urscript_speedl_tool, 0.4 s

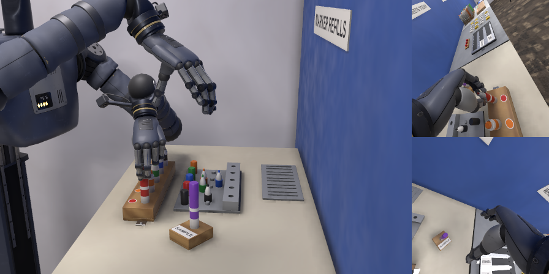R -46 194 820, 0 100 0, 92 0 -39, 96, tips 15 -12 123, 21 106 124, 4 106 125, -13 107 122, -28 104 102. L -153 406 979, 2 100 -5, -19 6 98, 8, tips 15 -33 124, 24 -56 125, 6 -56 123, -10 -42 58, -22 -42 52. Base. Camera 517, 0 31 95, 100 1 0

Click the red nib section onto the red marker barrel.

speedl(in_tool([0.000, 0.000, 0.000, 0.00, 0.00, 0.00]), a=5) # right
rq_move(0) # right
set_thumb([0.000, 0.000, 0.000]) # right
set_index([0.000, 0.000, 0.000]) # right
set_middle([0.000, 0.000, 0.000]) # right
set_ring([0.000, 0.000, 0.000]) # right
set_little([0.000, 0.000, 0.000]) # right
speedl(in_tool([0.000, -0.002, -0.023, 0.00, 0.00, 0.00]), a=5) # left
rq_move(225) # left
set_thumb([0.001, 0.026, 0.006]) # left
set_index([0.001, -0.010, 0.002]) # left
set_middle([0.000, -0.014, -0.002]) # left
set_ring([0.000, 0.000, 0.000]) # left
set_little([0.000, 0.000, 0.000]) # left
set_base([0.000, 0.000, 0.000])
